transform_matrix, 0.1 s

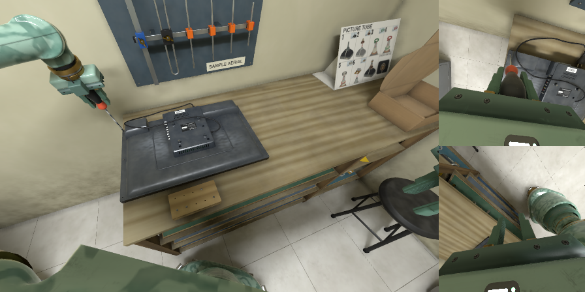R 355 -328 968, -1 1 -100, -100 0 1, 30. L 538 499 921, 18 9 -98, 52 -85 2, 35. Base. Head 11 53. Camera 183 15 1264, 59 12 -80, 20 -98 0
right matrix: 0.002 -1.000 -0.006 0.355 -1.000 -0.002 0.007 -0.328 -0.007 0.006 -1.000 0.968; gripper: 0.030
left matrix: 0.832 0.523 0.183 0.538 0.515 -0.852 0.091 0.499 0.204 0.019 -0.979 0.921; gripper: 0.035
base: 0.000 0.000 0.000
head: 0.200 0.921

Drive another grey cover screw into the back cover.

left matrix: 0.441 0.879 0.179 0.539 0.879 -0.464 0.112 0.500 0.182 0.108 -0.977 0.922; gripper: 0.000
